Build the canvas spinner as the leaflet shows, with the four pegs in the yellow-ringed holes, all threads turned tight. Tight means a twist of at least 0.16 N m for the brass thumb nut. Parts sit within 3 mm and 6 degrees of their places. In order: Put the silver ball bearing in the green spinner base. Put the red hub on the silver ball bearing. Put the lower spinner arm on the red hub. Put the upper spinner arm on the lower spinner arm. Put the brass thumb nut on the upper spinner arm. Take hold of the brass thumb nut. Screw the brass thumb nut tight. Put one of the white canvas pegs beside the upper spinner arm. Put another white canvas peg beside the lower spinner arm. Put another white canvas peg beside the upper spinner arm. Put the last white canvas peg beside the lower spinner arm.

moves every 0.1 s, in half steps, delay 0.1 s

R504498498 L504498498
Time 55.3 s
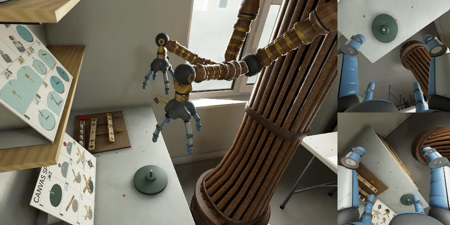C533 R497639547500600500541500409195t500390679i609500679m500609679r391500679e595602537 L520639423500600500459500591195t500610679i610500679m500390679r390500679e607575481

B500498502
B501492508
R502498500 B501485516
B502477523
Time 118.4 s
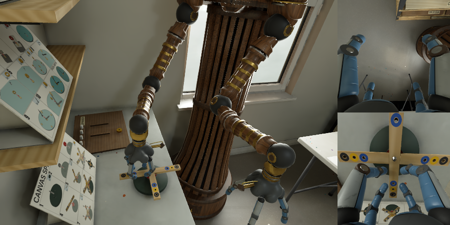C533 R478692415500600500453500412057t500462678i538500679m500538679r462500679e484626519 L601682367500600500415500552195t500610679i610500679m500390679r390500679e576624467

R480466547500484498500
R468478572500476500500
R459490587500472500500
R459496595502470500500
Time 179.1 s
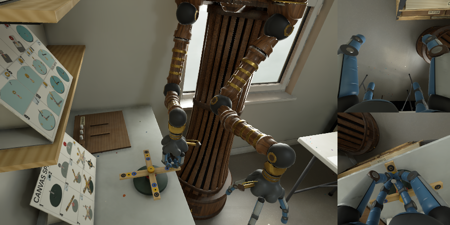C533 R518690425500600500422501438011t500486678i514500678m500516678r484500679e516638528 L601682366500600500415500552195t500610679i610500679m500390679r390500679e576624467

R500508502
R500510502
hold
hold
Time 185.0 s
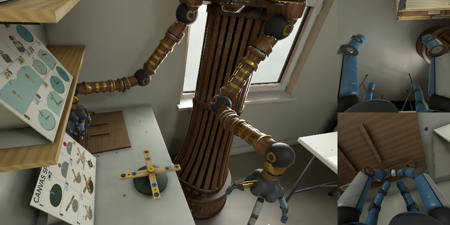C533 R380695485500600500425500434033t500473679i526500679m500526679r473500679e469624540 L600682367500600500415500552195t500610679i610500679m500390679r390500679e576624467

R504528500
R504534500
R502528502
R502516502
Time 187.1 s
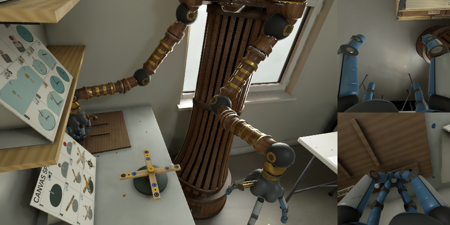C533 R380704485500600500425500434011t500484679i516499679m500515679r485500679e469624539 L600682367500600500415500552195t500610679i610500679m500390679r390500679e576624467

R504482500t500508496r512500494
R504466500
R512444495
R523430484e502502502
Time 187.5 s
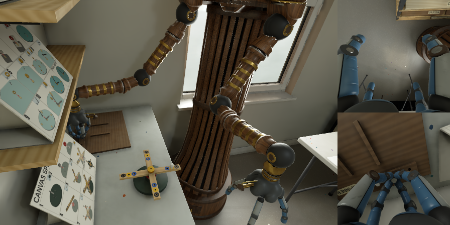C533 R380700485500600500425500434011t500484679i516499679m500515679r486500679e470624539 L600682367500600500415500552195t500610679i610500679m500390679r390500679e576624467

R545434467
R564448453
R577470442
R583486438
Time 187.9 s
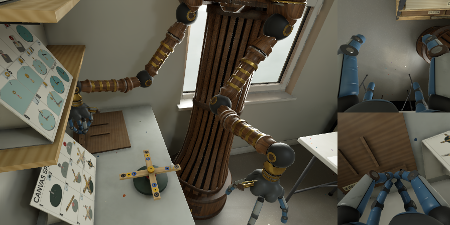C533 R389687478500600500425500434011t500484679i516499679m500515679r486500679e474627539 L600681367500600500415500552195t500610679i610500679m500390679r390500679e576624467

R585494436
R585498436
R583498436
R585498438
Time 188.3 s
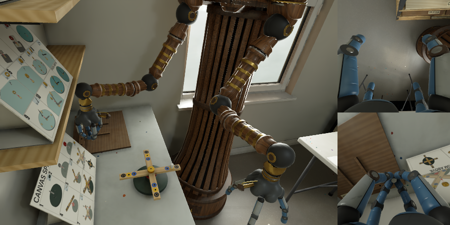C533 R407685464500600500425500434011t500484679i516499679m500515679r486500679e482630535 L600682367500600500415500552195t500610679i610500679m500390679r390500679e576624467

R585496438
R585498436
R583498436
R583498438
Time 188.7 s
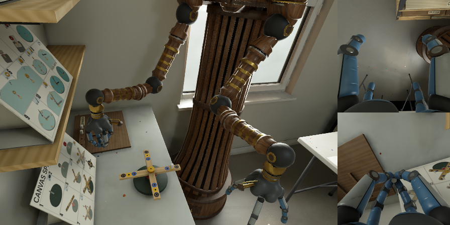C533 R425685449500600500425500434011t500484679i516499679m500515679r486500679e488632531 L600682367500600500415500552195t500610679i610500679m500390679r390500679e576624467

R583498438
R585498438e510494473
R585498438e508490471
R583500438
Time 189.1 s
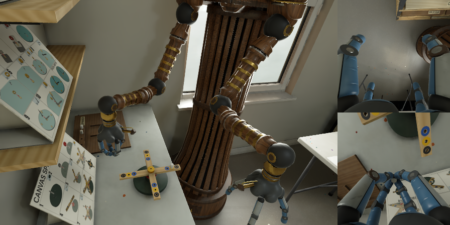C533 R444685435500600500425500434011t500484679i516499679m500515679r486500679e493632525 L600682367500600500415500552195t500610679i610500679m500390679r390500679e576624467

R583498438
R583496438
R583498438
R583498438
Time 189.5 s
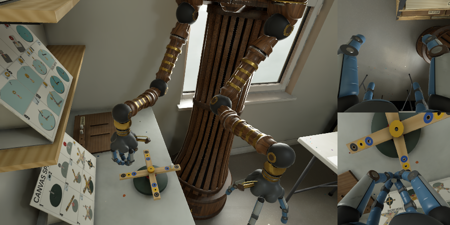C533 R462685420500600501424501434011t500484679i516499679m500515679r486500679e496630518 L600682367500600500415500552195t500610679i610500679m500390679r390500679e576624468

R581498438
R581498440
R583498440498500500500
R581498442
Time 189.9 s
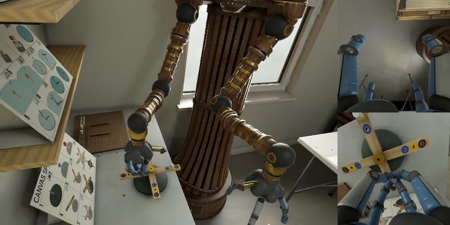C533 R480685406500600501425501434011t500484679i516499679m500515679r486500679e500626508 L600682367500600500415500552195t500610679i610500679m500390679r390500679e576624468

R568498449
R555500460
R538500475
R521500486
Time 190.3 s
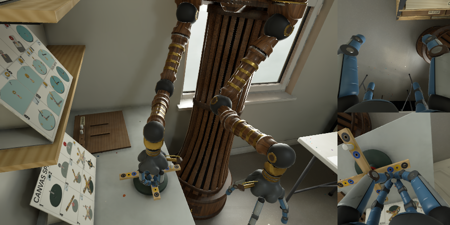C533 R496686394500600501424500435011t500484679i516499679m500515679r486500679e505621498 L601682366500600500415500552195t500610679i610500679m500390679r390500679e576624468

R508500495
hold
hold
R500498504i488501493m499488494r512499493
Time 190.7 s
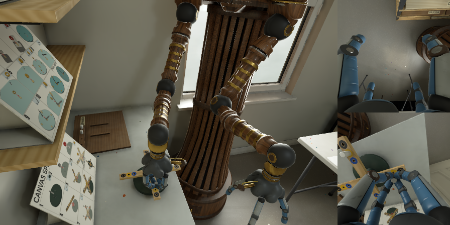C533 R499686391500600500424500434011t500484679i516499679m500515679r486500679e506619496 L601682366500600500415500552195t500610679i610500679m500390679r390500679e576624468

hold
hold
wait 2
R498498504
R496498506
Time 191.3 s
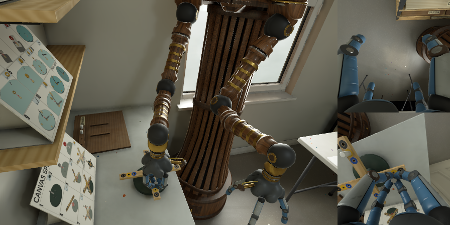C533 R499686392500600500424500434011t500484679i516500679m500515679r486500679e506620496 L601682366500600500415500552195t500610679i610500679m500390679r390500679e576624468

hold
hold
hold
R502500502
R502504502
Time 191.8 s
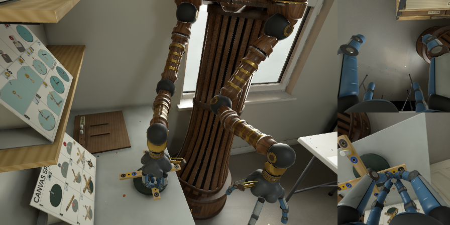C533 R498686392500600500424500434011t500484679i516500679m500515679r486500679e505620496 L601682366500600500415500552195t500610679i610500679m500390679r390500679e576624468

R502508502
R500508502
R500508504
R500508504
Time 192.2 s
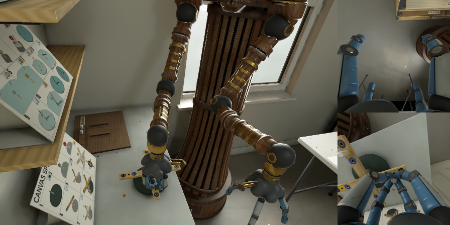C533 R498688392500600500425500434011t500484679i516500679m500515679r486500679e506620496 L601682366500600500415500552195t500610679i610500679m500390679r390500679e576624468

R500510502
R500510502
R500508504
R500510504
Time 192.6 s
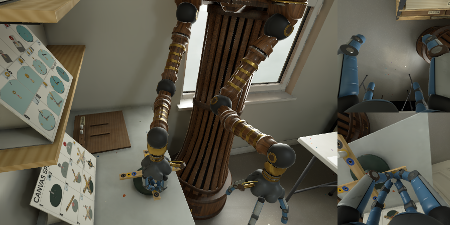C533 R498690392500600500425500434011t500484679i516500679m500515679r486500679e506620496 L601682366500600500415500552195t500610679i610500679m500390679r390500679e576624468

R500510502
R500506502
hold
hold
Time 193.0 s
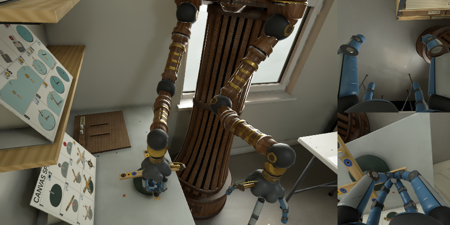C533 R498692392500600500425500434011t500484679i516500679m500515679r486500679e506620496 L601682366500600500415500552195t500610679i610500679m500390679r390500679e576624468

R500498504500502500500t500506496i491500495m500491495r509500495
Rt500502499i497500499m500497499r503500499
R500498502500504500500t500499500i501500500m500501500r499500500
Rt500499500i501500500m500501500r499500500
R500498502500504500500t500498500i502500500m500502500r498500500
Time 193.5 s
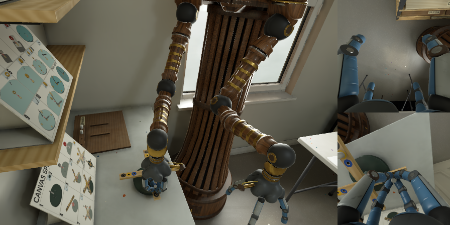C533 R498692392500600500423500436013t500483679i517499679m500516680r485500679e506620496 L601682366500600500415500552195t500610679i610500679m500390679r390500679e576624468

Rt500498500i502500500m500502500r498500500
R502496504t500494500i506500500m500507500r493500500
R502492504t500492500i508500500m500510500r490500500
R500482502e490494495
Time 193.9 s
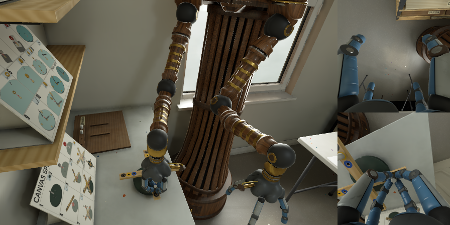C533 R498692392500600500422500437019t500480679i520499679m500519679r482500679e506620496 L601682366500600500415500552195t500610679i610500679m500390679r390500679e576624468

R496470504m500505500r495500500e488494497
R483470517e487502507
R465476533e484510521
R444484552
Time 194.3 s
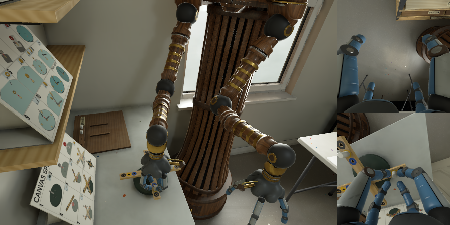C533 R497687393500600500422500437033t500474679i526499679m500527679r474500679e504621498 L601682366500600500415500552195t500610679i610500679m500390679r390500679e576624467

R427490563
R421498568
R420500570
R422500570
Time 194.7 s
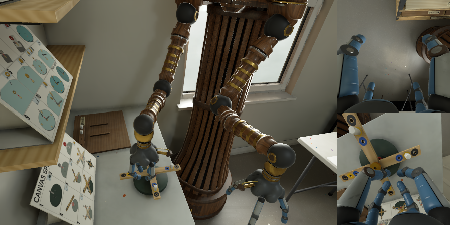C533 R482685406500600500422500437033t500474679i527499679m500527679r474500679e501627508 L601682367500600500415500552195t500610679i610500679m500390679r390500679e576624467

R423498568
R423498568502498500500
R420500570
R420500570
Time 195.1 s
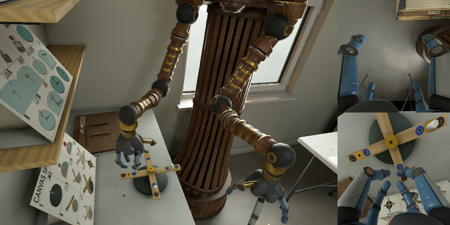C533 R465685421501600500423500437033t500474679i527499679m500527679r474500679e498631519 L601682367500600500415500552195t500610679i610500679m500390679r390500679e576624467

R423500568
R423498568
R423498568
R425500568500498502500e478500528
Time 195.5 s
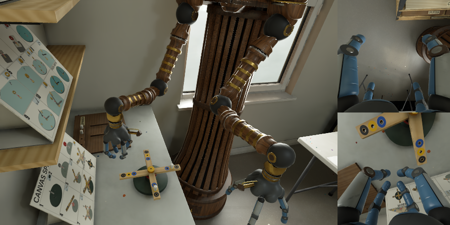C533 R447685436501600500423501437033t500474679i527499679m500527679r474500679e495633527 L600682367500600500415500552195t500610679i610500679m500390679r390500679e576624467

R423498568
R423498568
R425498568
R425498567
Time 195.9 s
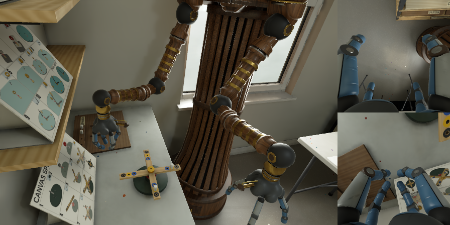C533 R429685452500600499423500436033t500474679i527499679m500527679r474500679e492634534 L600682367500600500415500552195t500610679i610500679m500390679r390500679e576624467

R423498566
R423498568
R425498568502498500500
R425498568
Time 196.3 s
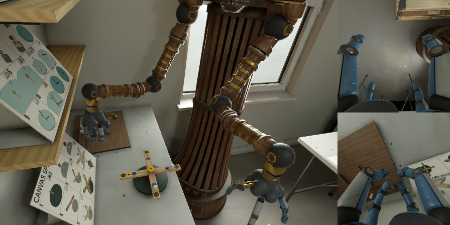C533 R412685467500600499423500436033t500474679i527499679m500527679r474500679e486633538 L600682367500600500415500552195t500610679i610500679m500390679r390500679e576624467

R423496568
R425498568500500502500
R425502567
R427508567
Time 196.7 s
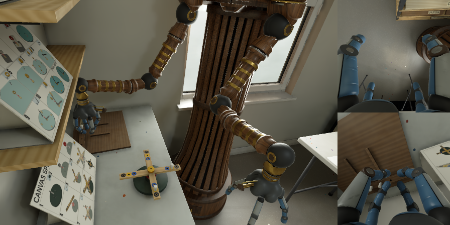C533 R394686482501600500424501435033t500474679i527499679m500527679r474500679e479630541 L600682367500600500415500552195t500610679i610500679m500390679r390500679e576624467

R431514565e455478517
R442524552
R459530537
R480528521
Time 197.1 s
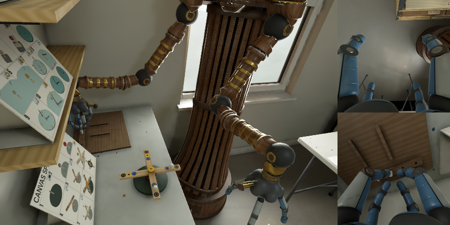C533 R378690496501600500424501435033t500474679i527499679m500527679r474500679e470625545 L600681367500600500415500552195t500610679i610500679m500390679r390500679e576624467

R495518508
R502508502500498502500
hold
hold
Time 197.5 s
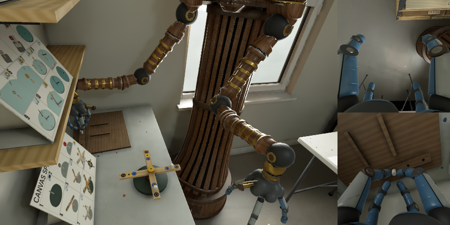C533 R375695498501600500425500434033t500474679i527499679m500527679r474500679e468625545 L600682367500600500415500552195t500610679i610500679m500390679r390500679e576624467

hold
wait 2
R506496496
hold
hold
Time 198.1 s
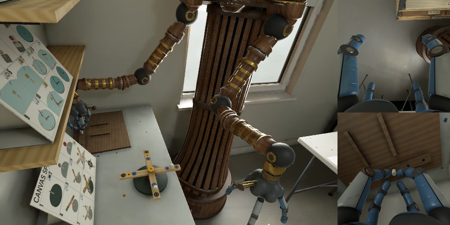C533 R375695498500600500425500434033t500474679i527499679m500527679r474500679e469625545 L600682367500600500415500552195t500610679i610500679m500390679r390500679e576624467

hold
R502508500
R502518500
R504528500
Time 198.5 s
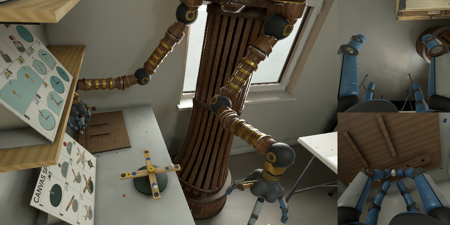C533 R375696498500600500425500434033t500474679i527499679m500527679r474500679e469625545 L600682367500600500415500552195t500610679i610500679m500390679r390500679e576624467

R504534502
R504526502
R502514500
R502506500
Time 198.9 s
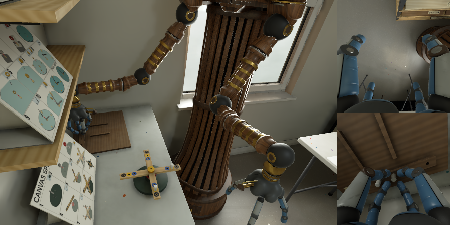C533 R376703498501600500425501434033t500474679i527499679m500527679r474500679e469625545 L600682367500600500415500552195t500610679i610500679m500390679r390500679e576624467

hold
hold
hold
Rt500505500i495501500m500494500r505500500
R502496500500498500500
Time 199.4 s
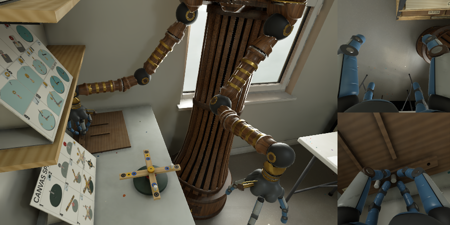C533 R375704498500600500425500434033t500474679i527499679m500527679r474500679e469625544 L600682367500600500415500552195t500610679i610500679m500390679r390500679e576624467

Rt500505500i494500500m500494500r505500500
R504496500500502500500t500505500i494500500m500494500r506500500
R504498502500504500500t500505500i494500500m500494500r506500500
R504498502500504502500t500505500i494500500m500493500r506500500
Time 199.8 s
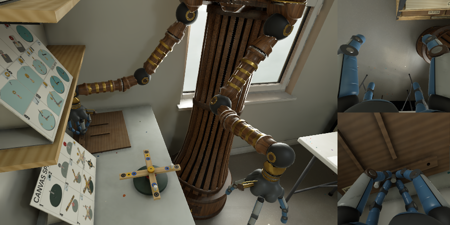C533 R375704498501600500425500434021t500480679i521500679m500520680r479500679e469625544 L600682367500600500415500552195t500610679i610500679m500390679r390500679e576624467

R502496500500500502500t500505500i494500499m500493499r506500499
R502496500500498500500t500501500i493500499m500498499r504500499
Rt500503498i495500497m500494497r505500497
Rt500506496i491500495m500490494r509500495
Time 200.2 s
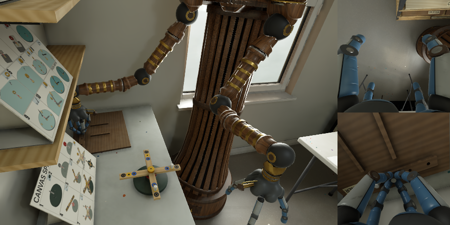C533 R375704498500600500424500435013t500484680i516500680m500516681r483500680e469625544 L600682367500600500415500552195t500610679i610500679m500390679r390500679e576624467

Rt500509495i488500492m500485492r513500492
Rr513500493
Ri488500493
R504484500
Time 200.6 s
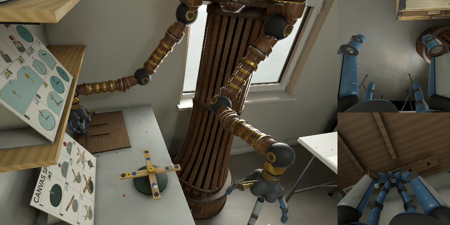C533 R375704498500600500424500435011t500484679i515500679m500515679r484500679e469625544 L600682367500600500415500552195t500610679i610500679m500390679r390500679e576624467

R504466500
R511442493
R521428484
R539434465
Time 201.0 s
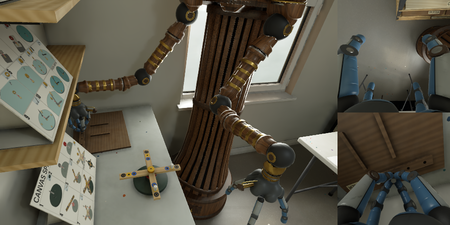C533 R376697497500600500424500435011t500484679i515500679m500515679r484499679e470625545 L600682367500600500415500552195t500610679i610500679m500390679r390500679e576624467

R556450448
R569470437
R575484432
R578494428
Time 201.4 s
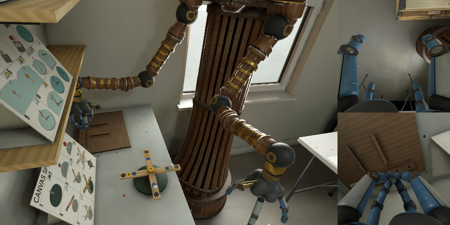C533 R387685487499600500424499435011t500484679i515500679m500515679r484499679e475628542 L600682367500600500415500552195t500610679i610500679m500390679r390500679e576624467

R578498430
R578500430
R576498430
R575498432e513502481
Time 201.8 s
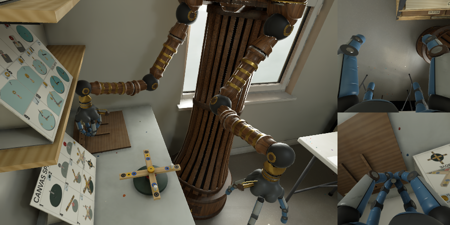C533 R404685471500600500424500435011t500484679i515500679m500515679r484499679e483631538 L600682367500600500415500552195t500610679i610500679m500390679r390500679e576624467

R577498432
R577498432
R578498430
R576498430
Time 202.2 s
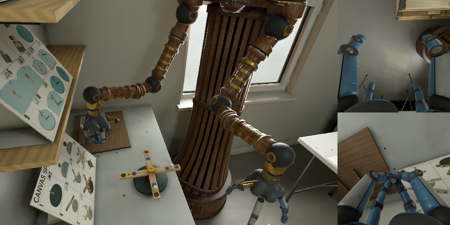C533 R420685455500600500424500435011t500484679i515500679m500515679r484499679e487632533 L600682367500600500415500552195t500610679i610500679m500390679r390500679e576624467

R575498432
R575498432
R575498432
R575498432
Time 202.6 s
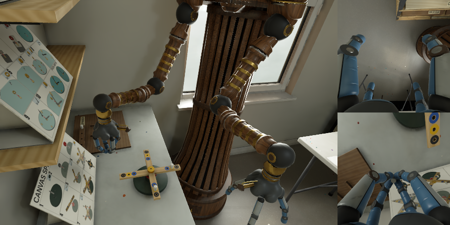C533 R437685439500600500424500435011t500484679i515500679m500515679r484499679e491631527 L600682367500600500415500552195t500610679i610500679m500390679r390500679e576624467

R573496431
R573498431
R573498435
R562498445
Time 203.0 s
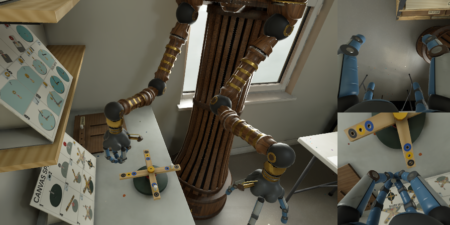C533 R453685423500600501424500435011t500484679i515500679m500515679r484499679e494629518 L600682367500600500415500552195t500610679i610500679m500390679r390500679e576624467

R549500456
R534502471
R519500483
R508500495
